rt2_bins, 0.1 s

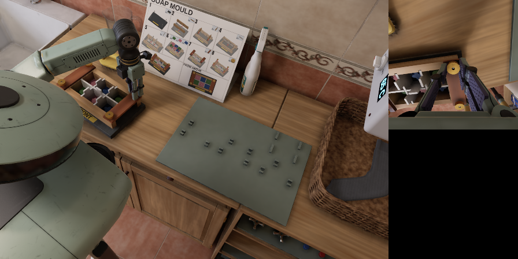R 573 168 102, -1 0 -100, -18 -98 0, 25. Base. Camera 71 -371 911, 50 27 -82, 56 -82 7

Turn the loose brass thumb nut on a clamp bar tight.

0 128 128 128 128 127 87 255 128 128 128
